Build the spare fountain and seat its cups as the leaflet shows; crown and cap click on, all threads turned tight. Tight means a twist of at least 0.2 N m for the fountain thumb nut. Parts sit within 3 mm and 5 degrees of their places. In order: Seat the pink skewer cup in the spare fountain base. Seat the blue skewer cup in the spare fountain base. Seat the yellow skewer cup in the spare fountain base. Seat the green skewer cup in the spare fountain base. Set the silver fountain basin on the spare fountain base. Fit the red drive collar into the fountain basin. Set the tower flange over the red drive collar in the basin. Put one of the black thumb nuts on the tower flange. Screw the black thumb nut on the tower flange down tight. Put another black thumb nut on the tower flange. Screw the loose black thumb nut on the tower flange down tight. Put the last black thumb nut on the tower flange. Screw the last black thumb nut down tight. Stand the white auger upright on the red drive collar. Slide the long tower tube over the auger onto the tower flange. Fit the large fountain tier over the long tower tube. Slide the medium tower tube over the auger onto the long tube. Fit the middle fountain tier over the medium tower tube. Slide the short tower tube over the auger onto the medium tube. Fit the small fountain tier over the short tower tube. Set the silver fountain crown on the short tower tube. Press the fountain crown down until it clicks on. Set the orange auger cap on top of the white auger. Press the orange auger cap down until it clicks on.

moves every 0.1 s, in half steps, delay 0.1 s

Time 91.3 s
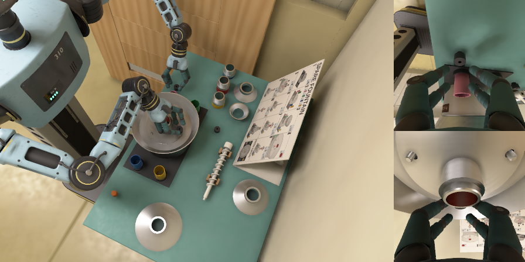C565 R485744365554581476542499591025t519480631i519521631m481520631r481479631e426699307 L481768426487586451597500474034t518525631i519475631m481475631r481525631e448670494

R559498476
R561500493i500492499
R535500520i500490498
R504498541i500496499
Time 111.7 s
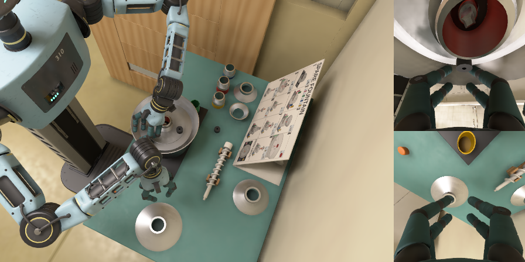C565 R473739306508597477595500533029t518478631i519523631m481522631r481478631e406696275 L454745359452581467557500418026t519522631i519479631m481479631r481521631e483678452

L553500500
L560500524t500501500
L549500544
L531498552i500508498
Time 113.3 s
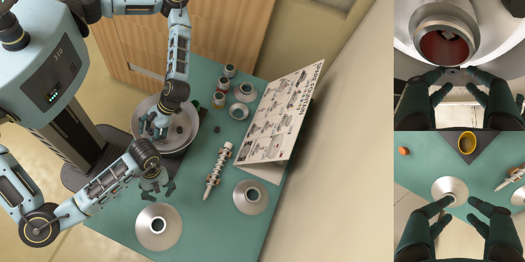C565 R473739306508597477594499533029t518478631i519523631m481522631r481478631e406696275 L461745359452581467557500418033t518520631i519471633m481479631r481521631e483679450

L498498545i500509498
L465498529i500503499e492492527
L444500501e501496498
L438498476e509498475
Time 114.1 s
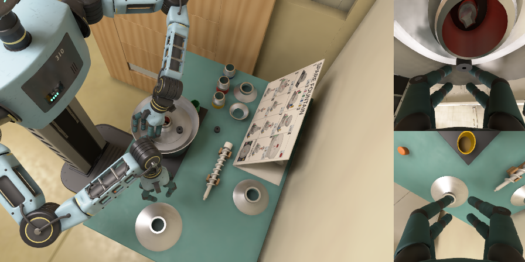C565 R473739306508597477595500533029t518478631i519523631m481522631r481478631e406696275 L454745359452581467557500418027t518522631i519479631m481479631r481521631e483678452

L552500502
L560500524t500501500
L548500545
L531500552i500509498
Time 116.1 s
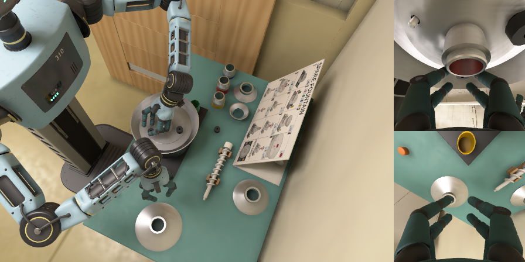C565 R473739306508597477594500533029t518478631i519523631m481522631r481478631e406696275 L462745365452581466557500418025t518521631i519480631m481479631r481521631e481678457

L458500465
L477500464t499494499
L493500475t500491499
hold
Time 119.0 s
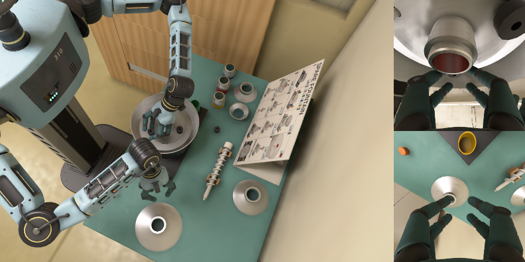C565 R473739306508597477594500533029t518478631i519523631m481522631r481478631e406696275 L464745362452581466558500418028t518521631i519476632m481479631r481521631e482678454

L444498501i500501500
L438498476i500499500
L448500457
L459502447t499494500
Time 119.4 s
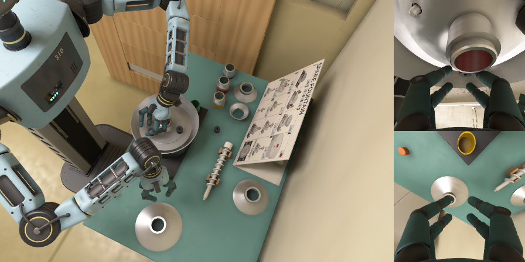C565 R473739306508597477594500533029t518478631i519523631m481522631r481478631e406696275 L459745364453582466558499419030t519526631i519480631m481479631r481521631e481678456

L492500457t499492499
L527498472
L553500500t500499500
L560500524t500501500
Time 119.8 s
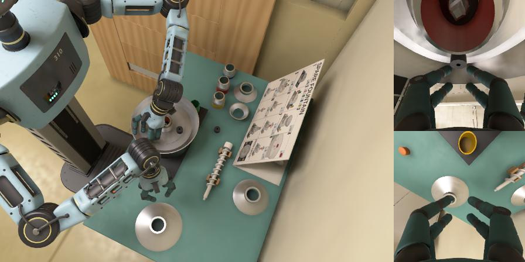C565 R473739306509597477595499533029t518478631i519523631m481522631r481478631e406696275 L456745357452581467557500418025t518520631i519479631m481479631r481521631e483679449

L548500545
L531498552i500509498
L496500544i500510498
L466498527i500504500
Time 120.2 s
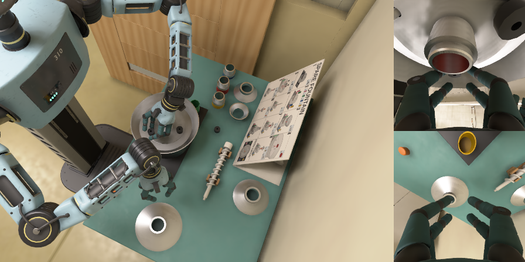C565 R473739306508597477594499533029t518478631i519523631m481522631r481478631e406696275 L464745362452581466558500418028t518521631i519476631m481479631r481521631e482679454

L444498501i500501500
L438498476i500499500e508500477
L448500457i500499500e516502456
L459500450t500494499
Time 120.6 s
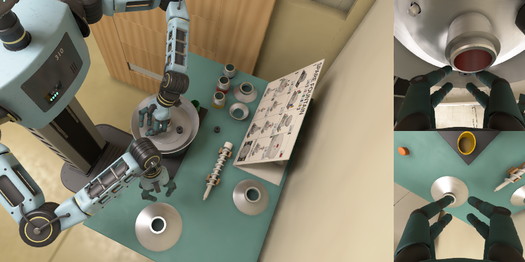C565 R473739306508597477594500533029t518478631i519523631m481522631r481478631e406696275 L459745364453581466558499418031t519527632i519480631m481479631r481521631e481678456

L494500458t500492499
L529498473t500497500
L553500500t500499500
L560500524t500501500
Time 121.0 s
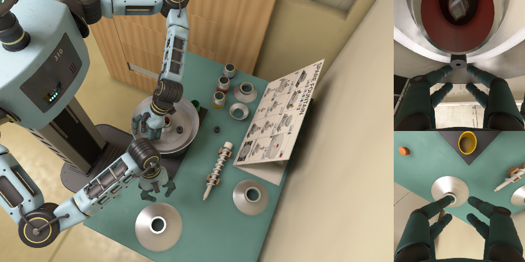C565 R473739306508597477595499533029t518478631i519523631m481522631r481478631e406696275 L456745357452581467557500418024t519520631i519479631m481479631r481521631e483679449

L548500545
L531498552i500509498
L496500544i500510498
L466498527i500503499
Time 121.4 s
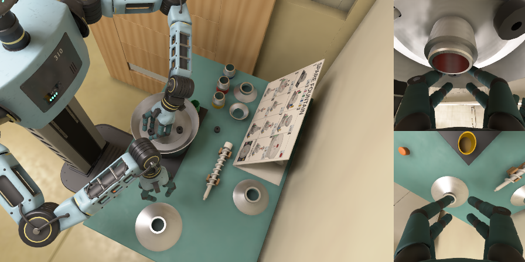C565 R473739306508597477594499533029t518478631i519523631m481522631r481478631e406696275 L464745362452581466558500418028t519521631i519476631m481479631r481521631e482679454

L444498501
L438498476i500499500
L448500457
L460500448t499494499
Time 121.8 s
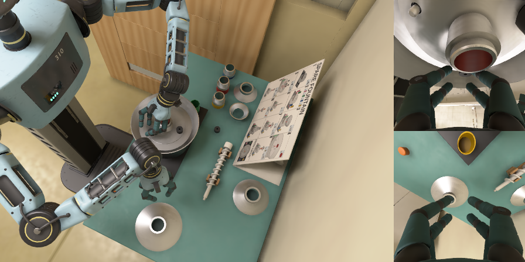C565 R473739306508597477594500533029t518478631i519523631m481522631r481478631e406696275 L459745364453582466558499419031t520527632i519480631m481479631r481521631e481678456

L492498457t499492499
L526498474t500497500
L552500502
L560500524t500501500e496492519
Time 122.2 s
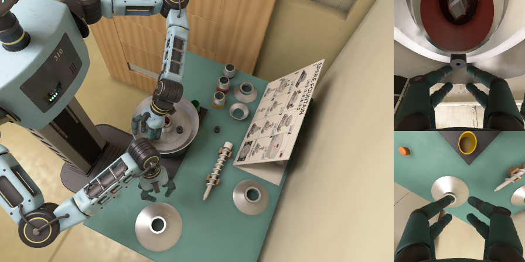C565 R473739306508597477595499533029t518478631i519523631m481522631r481478631e406696275 L456745357452581467557500418025t518520631i519479631m481479631r481521631e483680449

L549500544e491490536
L531500552i500508499e488488542
L496500544i500510499
L465500529i500504500
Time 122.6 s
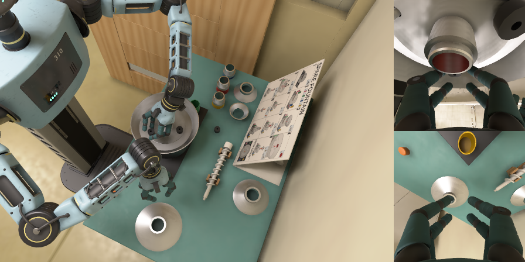C565 R473739306508597477594499533029t518478631i519523631m481522631r481478631e406696275 L464745362452581466558500418028t519521631i519476631m481479631r481521631e482679454

L444498501i500501500
L438498476i500499500
L448498457
L459500447t499494499
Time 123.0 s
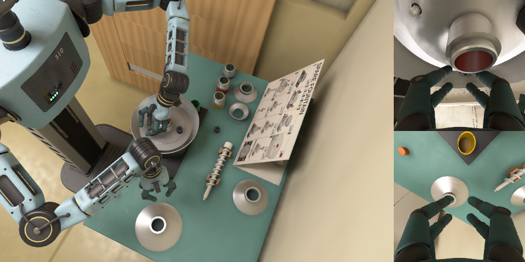C565 R473739306508597477594500533029t518478631i519523631m481522631r481478631e406696275 L459745364453581466558499419031t519527632i519480631m481479631r481521631e481678456

L492498457t499492499
L527498472
L553500500t500499500
L560500524t500501500
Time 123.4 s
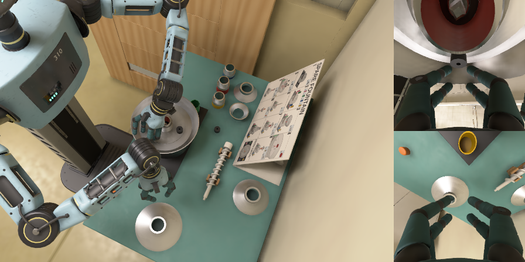C565 R473739306509597477595499533029t518478631i519523631m481522631r481478631e406696275 L456745357452581467557500418025t518520631i519479631m481479631r481521631e483680449

L548500545
L531500554i500509498
L498500545i500510498
L466498527i500503499
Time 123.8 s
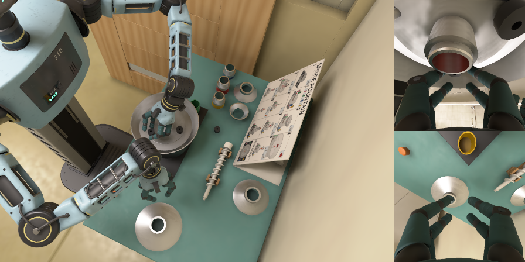C565 R473739306508597477594499533029t518478631i519523631m481522631r481478631e406696275 L464745362452581466558500418028t518521631i519476632m481479631r481521631e481679454

L443498500
L439498477i500499500
L458500465
L476500461e515502458
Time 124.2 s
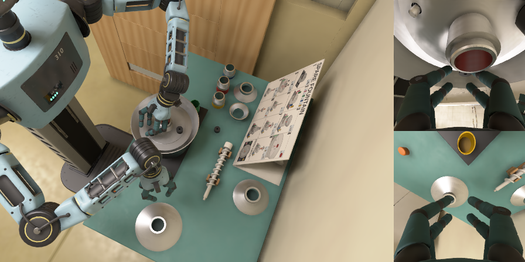C565 R473739306508597477594500533029t518478631i519523631m481522631r481478631e406696275 L459745364453582466558499419030t519526632i519480631m481479631r481521631e481679457

L490500474t499492499
L501498487t500494499
Lt500498500
L503500499t500501500
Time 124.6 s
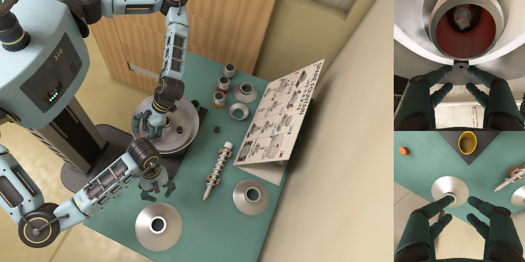C565 R473739306508597477595499533029t518478631i519523631m481522631r481478631e406696275 L456745359452581467557500418025t518520631i519479631m481479631r481521631e482679452

hold
hold
hold
hold
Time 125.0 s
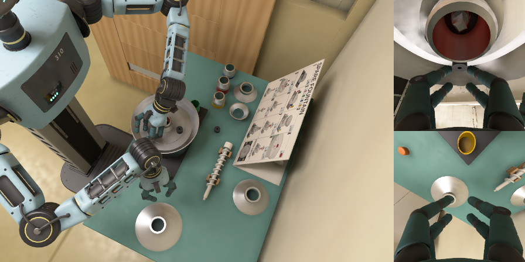C565 R473739306508597477594500533029t518478631i519523631m481522631r481478631e406696275 L457745359452581467557500418025t518521631i519479631m481479631r481521631e482679451

L506500490
L517500482
L533498494
L546498517
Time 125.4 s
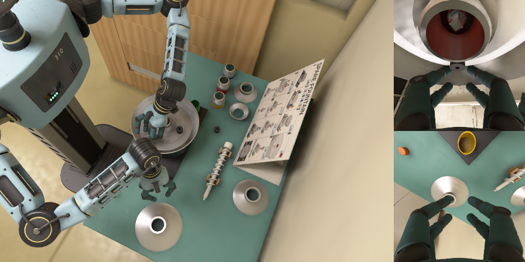C565 R473739306508597477594500533029t518478631i519523631m481522631r481478631e406696275 L458745358452581467557500418026t518521631i519479631m481479631r481521631e483679450

L544498541
L531500552i500509498
L498500545i500511498
L465500529i500504499
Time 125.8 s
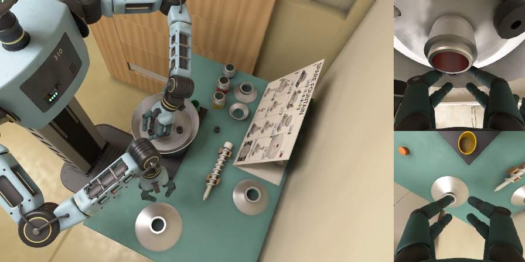C565 R473739306508597477594499533029t518478631i519523631m481522631r481478631e406696275 L464745362452581466558500418029t518521631i519476631m481479631r481521631e482679454

L443498500i500501500
L438498476i500499500
L448500457t500499500
L457500446t499495500
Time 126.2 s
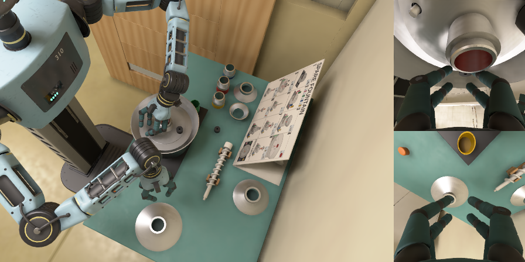C565 R473739306508597477594500533029t518478631i519523631m481522631r481478631e406696275 L459745364453582466558499419029t520526631i519480631m481479631r481521631e481679456

L489500455t499492499
L526498471
L553500500t500499500
L560500524t500501500
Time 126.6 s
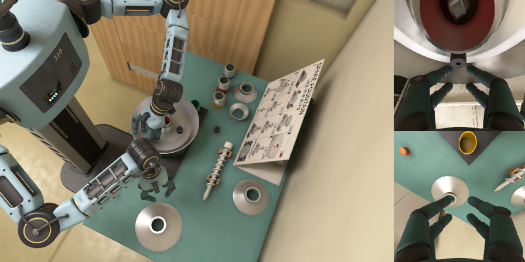C565 R472739305509597477595499533029t518478631i519523631m481522631r481478631e406696275 L456745357452581467557500418024t518520631i519480631m481479631r481521631e483680449

L548500545i500501500
L533498555i500508499
L498498545i500510498
L466498527500502500500i500504499e492490526
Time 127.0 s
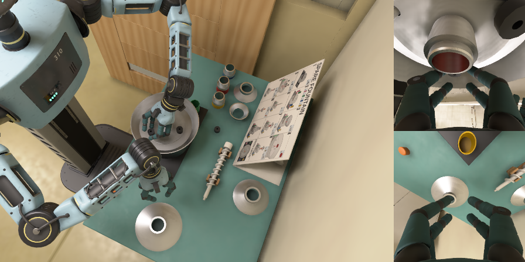C565 R473739306508597477594499533029t518478631i519523631m481522631r481478631e406696275 L464745362452581466558500418029t518521631i519476632m481479631r481521631e481680454

L444498501i500501500
L439498477i500499500
L458500465
L472500459501500503500t499499500i500498500m500498500r500502500
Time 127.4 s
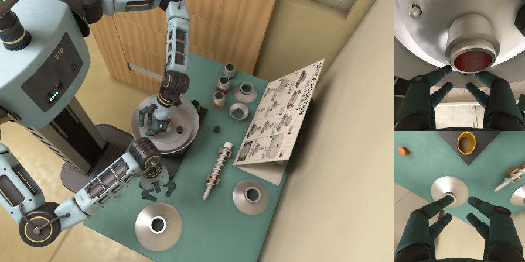C565 R473739306508597477594500533029t518478631i519523631m481522631r481478631e406696275 L460745365453582466558499418028t520524631i519480631m481479631r481521631e481678457

L487500470506490497500t499494499
L502500485511476492500r500501500
L507502495516466488500t500499500
L510502499517460486500
